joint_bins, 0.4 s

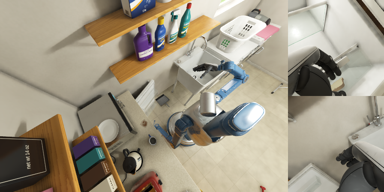R joints 90 92 -28 138 -65 76 -70, 405 -265 1103, 23 83 -51, 89 -39 -24, 136, tips 21 -16 175, 30 149 177, 6 149 178, -18 150 173, -40 147 146. L joints -22 14 0 80 -84 -58 123, 429 618 155, 34 60 -72, -33 -64 -69, 43, tips 21 -34 177, 34 -98 178, 9 -98 178, -14 -57 94, -30 -55 85. Torso joints 36. Camera 96 606 2054, 42 -18 -89, -56 -82 -10

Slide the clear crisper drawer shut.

128 128 128 128 128 128 128 255 128 128 128 128 128 128 128 128 128 128 128 128 128 128 128 128 129 129 127 129 129 129 83 128 128 128 128 128 128 128 128 128 128 128 128 128 128 128 128
